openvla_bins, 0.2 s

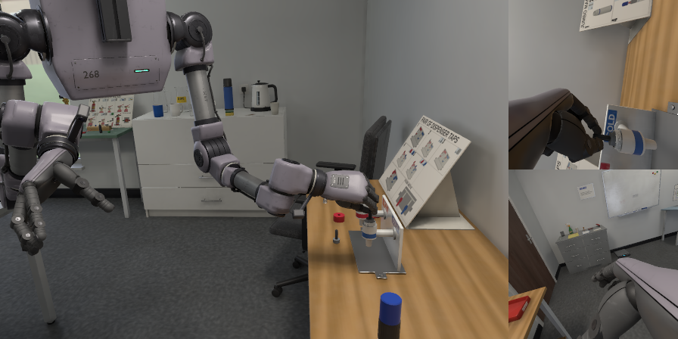R -276 79 581, 67 72 -17, -53 30 -79, 96, tips 15 -12 123, 26 105 124, 5 106 125, -16 106 122, -40 102 103. L 278 96 915, 67 46 59, -72 19 67, 0, tips 15 -38 125, 21 -57 126, 5 -43 70, -11 -40 62, -27 -38 57. Base. Camera 525, -5 -95 -30

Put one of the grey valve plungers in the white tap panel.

128 128 128 128 128 128 255 128 128 128 128 128 128 128 128 128 128 128 128 128 128 128 128 134 130 128 128 128 0 128 128 128 128 128 128 128 128 128 128 128 128 128 128 128 128 128 128
